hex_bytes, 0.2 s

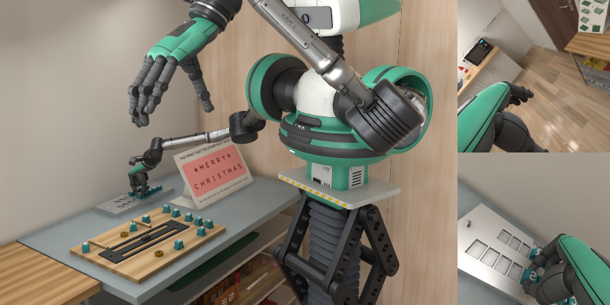R -366 690 1747, 1 100 0, -78 1 62, 5, tips 15 32 124, 16 59 125, 6 45 63, -10 43 56, -22 42 51. L -87 153 721, 0 100 0, 84 0 54, 96, tips 15 12 123, 21 -106 124, 4 -106 125, -13 -107 122, -28 -104 102. Base. Camera 728, -1 29 96, 100 3 0

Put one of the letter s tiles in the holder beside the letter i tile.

7FF801810800800800FFF7FD79F8247F0859830800800800800800800800800800800800800800800800000800800800800800800800800800800800800800800800800800800
